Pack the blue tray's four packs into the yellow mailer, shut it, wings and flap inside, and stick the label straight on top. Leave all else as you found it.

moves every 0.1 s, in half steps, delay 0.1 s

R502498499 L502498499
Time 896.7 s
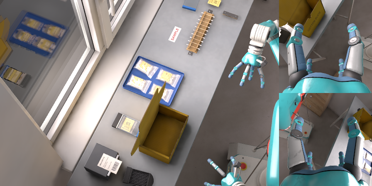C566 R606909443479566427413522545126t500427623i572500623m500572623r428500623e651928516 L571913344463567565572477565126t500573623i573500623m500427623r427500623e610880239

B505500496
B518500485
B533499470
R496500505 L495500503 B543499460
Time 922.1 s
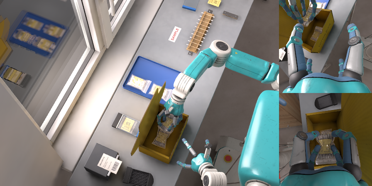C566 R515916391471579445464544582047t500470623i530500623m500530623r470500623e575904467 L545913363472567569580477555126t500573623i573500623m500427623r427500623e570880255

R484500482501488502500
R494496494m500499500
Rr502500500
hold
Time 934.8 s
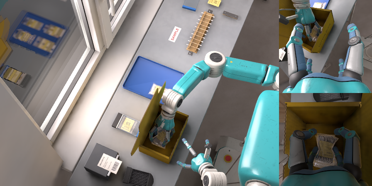C566 R511939386475579444459543580065t500461623i538500623m500540623r459500623e574915466 L545913363472567569580477555126t500573623i573500623m500427623r427500623e570880255

R500492496t500496500i504500500m500503500r497500500
R500474496t500493500i508500500m500507500r493500500
R502454499t500497500i504500500m500504500r496500500
R509432506498502501500t500490500i510500500m500510500r490500500
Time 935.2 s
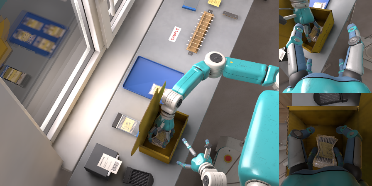C566 R511936385474579444459543580075t500455623i544500623m500544623r456500623e574913465 L545913363472567569580477555126t500573623i573500623m500427623r427500623e570880255

R518418517497506502500
R536414541496510505500m500507500
R553420564497514507500
R561436584495518508500
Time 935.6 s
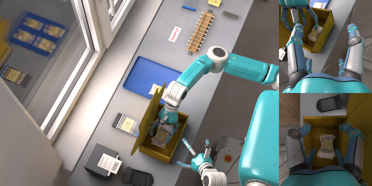C566 R515920390471577444461544581093t500446623i553500624m500553623r447500623e576905470 L545913363472567569580477555126t500573623i573500623m500427623r427500623e570880255

R566452595493520507500
R564472604493522507500
R559486607494526506500
R550502611493530507500
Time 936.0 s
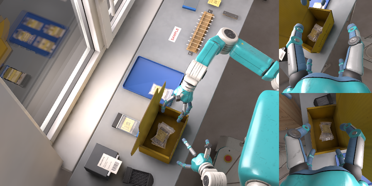C566 R528910410458572446471546584095t500445623i554500623m500554623r446500623e588903492 L545913363472567569580477555126t500573623i573500623m500427623r427500623e570880255

R541514612494532509500
R526528611493538507500
R511540609493544507500
R488552600494548509500
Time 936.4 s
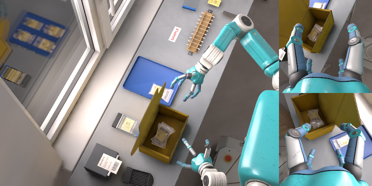C566 R537914438438566457494551586095t500445623i554500623m500554623r446500623e614909514 L545913363472567569580477555126t500573623i573500623m500427623r427500623e570880255

R465558589494552509500
R437560569492556510500
R415556550494556509500
R406544527494550506500
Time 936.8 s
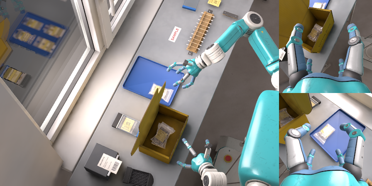C566 R529925455423560478520555581095t500445623i554500623m500554623r446500623e618914517 L546912363472567569580477555126t500573623i573500623m500427623r427500623e570880255

R406532513496540505500
R424520504499528506500
R450510499499516503500
R476502499
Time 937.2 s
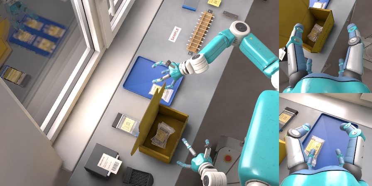C566 R510934460418557500540558570096t500445623i554500623m500554623r446500623e605921509 L545913363472567569580477555126t500573623i573500623m500427623r427500623e570880255

R493498500501502502500
hold
hold
R498500489
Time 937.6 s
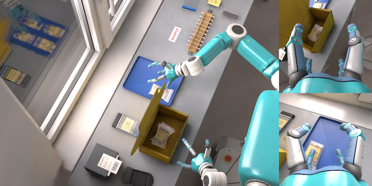C566 R507934461417556503542559569096t500445623i554500623m500554623r446500623e602922507 L545913363472567569580477555126t500573623i573500623m500427623r427500623e570880255

R494500480500502500500
R489500472
R485502469500504500500
R489506472
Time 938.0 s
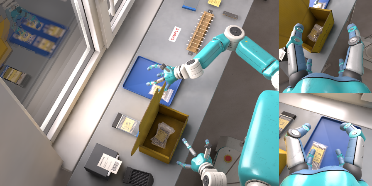C566 R504935456417556504543559569096t500445623i554500623m500554623r446500623e598923503 L545913363472567569580477555126t500573623i573500623m500427623r427500623e570880255

R497510476500502500500
R504514483
R507516488
R510514494e504504502
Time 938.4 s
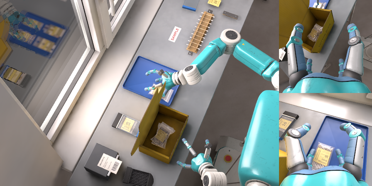C566 R503938452418556505544558568096t500445623i554500623m500554623r446500623e596924501 L545913363472567569580477555126t500573623i573500623m500427623r427500623e570880255

R509510496t500506500i496500500m500496500r504500500
R508504497t500514500i489500500m500488500r512500500
R504502500i489500500m500488500r512500500
R503500501i489500500m500488500r512500500
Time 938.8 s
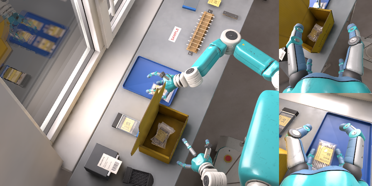C566 R505941451418556505544559568087t500451624i551500623m500551623r449500623e596925501 L545913363472567569580477555126t500573623i573500623m500427623r427500623e570880255

R504500500i488500500m500488500r512500500
R504500500t500502500i488500500m500488500r512500500
R503500501t500510500i489500500m500489500r511500500
R504500500t500504499i496500499m500496499r504500499
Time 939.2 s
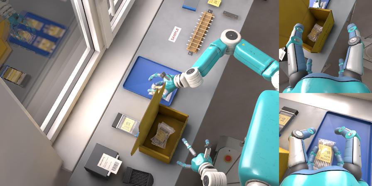C566 R505941451418556505544559568065t500459623i537500624m500538623r463500623e597926501 L545913363472567569580477555126t500573623i573500623m500427623r427500623e570880255

R503500498t500506499i495500499m500495499r505500499
R503500498t500505500i498500500m500497500r502500500
R504502500t500504499i495500499m500495499r504500499
Rt500502500i499500500m500499500r501500500
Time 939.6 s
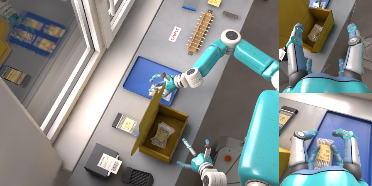C566 R506942451418556505544558568051t500467623i531500623m500532623r469500623e597926501 L545913363472567569580477555126t500573623i573500623m500427623r427500623e570880255

R503500501t500502499i496500499m500497499r503500499
R503500498t500503500i496500499m500496499r504500499
R503500498t500500501i499500500m500498500r501500500
R504500500t500502500i497500500m500496500r503500500
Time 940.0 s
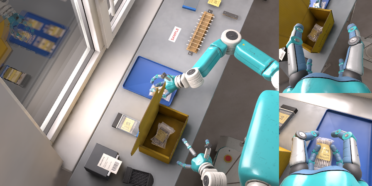C566 R506943451418556505544558568044t500471622i527500622m500528622r473500622e597927502 L545913363472567569580477555126t500573623i573500623m500427623r427500623e570880255

Rt500499500i504500501m500503501r496500501
R503500501r496500502
R504498500t500499501m500504501r495500502
R513486509m500503501
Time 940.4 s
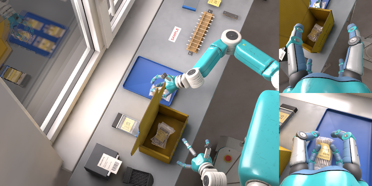C566 R507944451418556505544559568045t500470623i528500623m500529623r472500623e597927502 L545913363472567569580477555126t500573623i573500623m500427623r427500623e570880255

R525470517500496500500r497500501
R553454516500486500500m500500499
R581446508502474499500m500499499r501500499
R597440488502460496500
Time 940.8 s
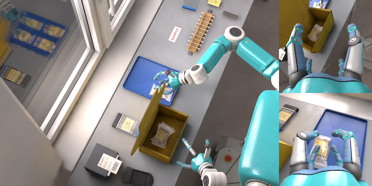C566 R513938453417556501541559570048t500470624i530500623m500531624r468500624e602924507 L545913363472567569580477555126t500573623i573500623m500427623r427500623e570880255

R597434466504448495500
R579430442506440494500
R555430422503438493500
R523432402503438493500
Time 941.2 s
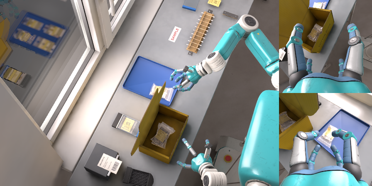C566 R532925446424559474515556582047t500470624i530500623m500530623r470500623e615914515 L546912363472567569580477555126t500573623i573500623m500427623r427500623e570880255

R496440391503442493500
R471452385503448493500
R455468386504454495500
R443484389502462496500
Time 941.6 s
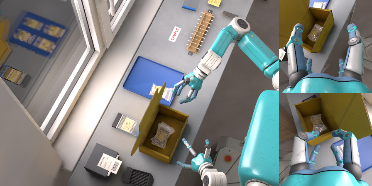C566 R532912422444563446482554582047t500470624i530500623m500530623r470500623e600909505 L545913363472567569580477555126t500573623i573500623m500427623r427500623e570880255

R437498391501466497500
R437510398502470499500
R441516412502476499500
R455518434502482499500
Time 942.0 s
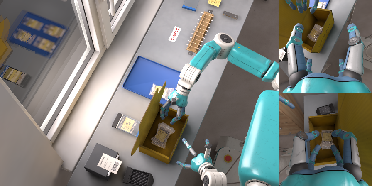C566 R519912398462566435462553576047t500470624i530500623m500530623r470500623e582908483 L545913363472567569580477555126t500573623i573500623m500427623r427500623e570880255

R470516457500488500500
R487506480500494500500
R497500495
hold
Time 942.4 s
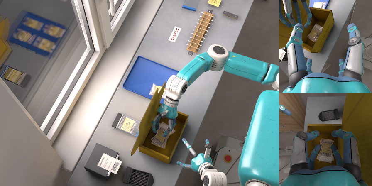C566 R512916388470567432455553572047t500470624i530500623m500530623r470500623e576909471 L545913363472567569580477555126t500573623i573500623m500427623r427500623e570880255

hold
hold
hold
R515490512500506500500t500492499i508500500m500508500r492500500
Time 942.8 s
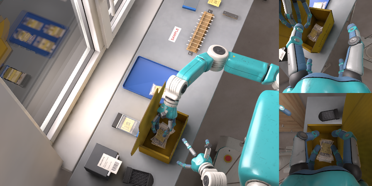C566 R512916388469567432455553572047t500470624i530500623m500530623r470500623e576909471 L545913363472567569580477555126t500573623i573500623m500427623r427500623e570880255

R531486530500512500500t500483499i517500500m500516500r483500500
R548488557500520500500t500477499i523500500m500523500r477500500
R560496578500526500500t500482500i519500500r481500500
R563504595500530500500t500490500
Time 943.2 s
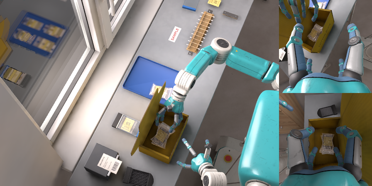C566 R519914397462567436464553577081t500452623i547500623m500547623r453500624e580909480 L545913363472567569580477555126t500573623i573500623m500427623r427500623e570880255

R560510604500534500500m500505500
R552518611500538500500
R542522613500542500500
R527526613500544500500e585498569
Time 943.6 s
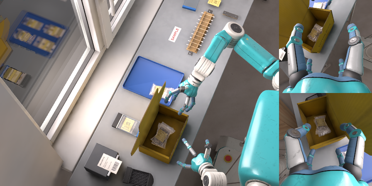C566 R532918424444566450489553584095t500446623i554500623m500554623r446500623e600910505 L545913363472567569580477555126t500573623i573500623m500427623r427500623e570880255

R514530615500546500500
R494534609500550500500
R472536601502552499500
R446536582502550499500
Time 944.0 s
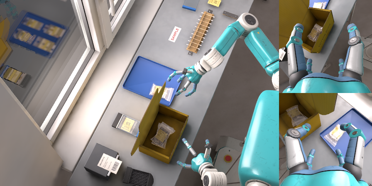C566 R532925446431566471516554583095t500446623i554500623m500555623r446500623e613910514 L546913363472567569580477555126t500573623i573500623m500427623r427500623e570880255

R425534560501548502500
R411528531501540502500
R408520512501530502500
R426514503500520500500
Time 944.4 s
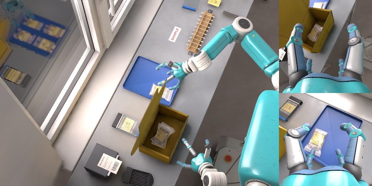C566 R515933458425566494542553574095t500446623i555500623m500555623r446500623e608914511 L545913363472567569580477555126t500573623i573500623m500427623r427500623e570880255

R450510499500510500500
R476502499501504502500
hold
R502496499
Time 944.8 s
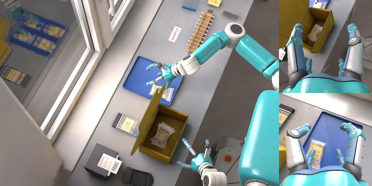C566 R505935458425566500547553571095t500446623i555500623m500555623r446500623e599916505 L545913363472567569580477555126t500573623i573500623m500427623r427500623e570880255

hold
R501496497
R497500488
R494502475500502500500
R492506469
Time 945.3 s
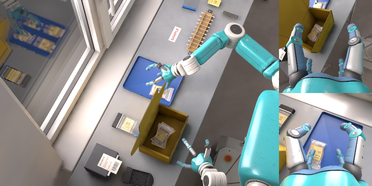C566 R505935457425566500547553571095t500446623i555500623m500555623r446500623e598916504 L545913363472567569580477555126t500573623i573500623m500427623r427500623e570880255

R494508468
R498512475
R502512484
R505508492
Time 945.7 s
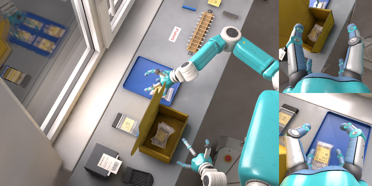C566 R503938451425566501548553570095t500446623i555500623m500555623r446500623e594918500 L545913363472567569580477555126t500573623i573500623m500427623r427500623e570880255

hold
hold
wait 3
R501498502
hold
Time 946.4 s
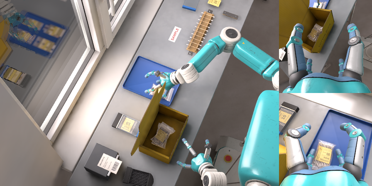C566 R504939450425566501548553570095t500446623i555500623m500555623r446500623e594919500 L545913363472567569580477555126t500573623i573500623m500427623r427500623e570880255

hold
hold
R502498499
R505502497
R507506496
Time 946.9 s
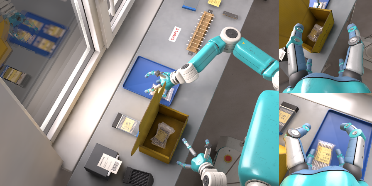C566 R504939451425566501548553570095t500446623i555500623m500555623r446500623e594919500 L545913363472567569580477555126t500573623i573500623m500427623r427500623e570880255

R506508498
R504508500
R503508498
R503508498
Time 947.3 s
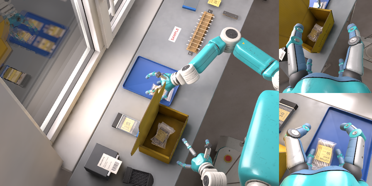C566 R505942450425566501548553570095t500446623i555500623m500554623r446500623e595920501 L545913363472567569580477555126t500573623i573500623m500427623r427500623e570880255

R502496499
hold
Rm500501500
hold
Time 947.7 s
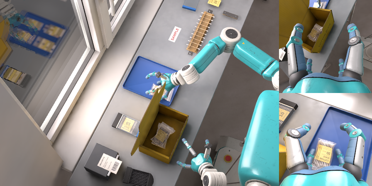C566 R505942450425566501548553570095t500446623i555500623m500554623r446500623e595920501 L545913363472567569580477555126t500573623i573500623m500427623r427500623e570880255

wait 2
R507496496
R512494492498500501500t500505500i496500500m500496500r504500500
R511496495t500512500i488500500m500488500r512500500
R509498496t500512500i488500500
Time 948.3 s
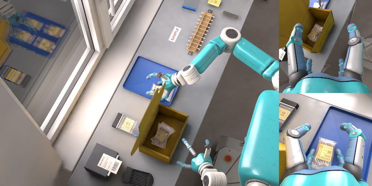C566 R506941449425566501547553570094t500446623i554500623m500554623r446500623e595920501 L545913363472567569580477555126t500573623i573500623m500427623r427500623e570880255

R506500498i488500500m500488500r512500500
R504500500t500504500i488500500m500488500r512500500
R504500500t500503500i488500500m500488500r512500500
Rt500510500i490500500m500489500r511500500
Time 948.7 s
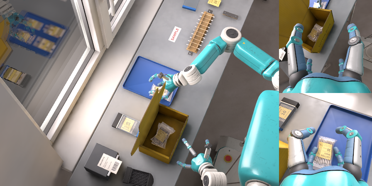C566 R507942449425566500547554570069t500458623i541500623m500541623r459500623e596920501 L545913363472567569580477555126t500573623i573500623m500427623r427500623e570880255

R503500501t500511500i495500500m500495500r506500500
R504500500t500501500i497500499m500497499r503500499
R504500500t500503499i492500498m500492498r508500498
Rt500501500i498500500m500498500r502500500
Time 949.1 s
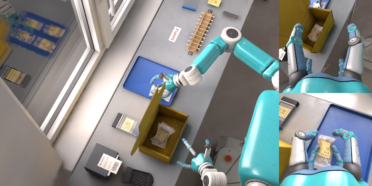C566 R508942449425566500547554570052t500467623i532500623m500532623r468500623e596921502 L545913363472567569580477555126t500573623i573500623m500427623r427500623e570880255

R504500500t500506499i496500499m500495499r505500499
hold
R504500500t500501500i500500501m500499500r501500500
Rt500500501i503500501m500502501r498500501
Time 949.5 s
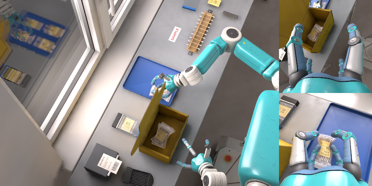C566 R508943449425566500547554570045t500470622i527500622m500528622r471500623e596921502 L545913363472567569580477555126t500573623i573500623m500427623r427500623e570880255

R503500501i503500501
R503500501
R504500500m500501500r498500500
R504500500m500501500
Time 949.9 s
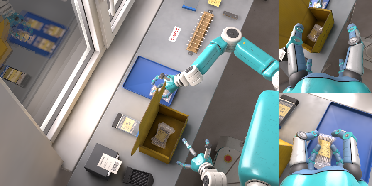C566 R509944449425566500547554570047t500470623i530500623m500530623r470500623e597921502 L545913363472567569580477555126t500573623i573500623m500427623r427500623e570880255

hold
R503500498
R504500500
R504500500
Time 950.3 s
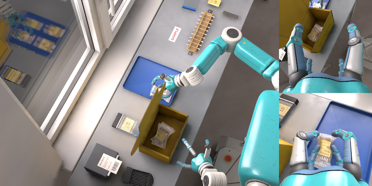C566 R509944449425566500547554570048t500470623i530500623m500531623r470500623e597922502 L545913363472567569580477555126t500573623i573500623m500427623r427500623e570880255

hold
hold
Rm500499500
hold
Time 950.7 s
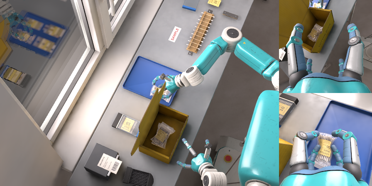C566 R509944449425566500547554570048t500470623i530500623m500531623r470500623e597922502 L545913363472567569580477555126t500573623i573500623m500427623r427500623e570880255

hold
R505498508
R509498518
R511498524
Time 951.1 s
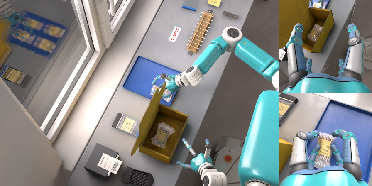C566 R510944451425566500547554570047t500470623i530500623m500530623r470500623e598922504 L545913363472567569580477555126t500573623i573500623m500427623r427500623e570880255

R511498524
R511498524
R511498524
R510498522
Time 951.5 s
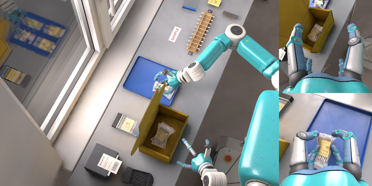C566 R512944455425566500547554570047t500470623i530500623m500530623r469500623e601922506 L545913363472567569580477555126t500573623i573500623m500427623r427500623e570880255

R507496519t500496500i504500500m500504500r495500500
R503496512t500488500i513500500m500512500r485500500
R500494504t500480500i520500500m500520500r474500499
Rt500480500i521500500m500521500r469500498
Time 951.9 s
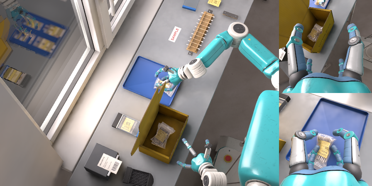C566 R513944459425566500547554570059t500463624i536500623m500536624r465500623e604921509 L545913363472567569580477555126t500573623i573500623m500427623r427500623e570880255

R500496500r469500497
R499500498501502497500m500513499r472500496
R498502497m500511499r474500496
R500502496500504496500m500510499r476500496
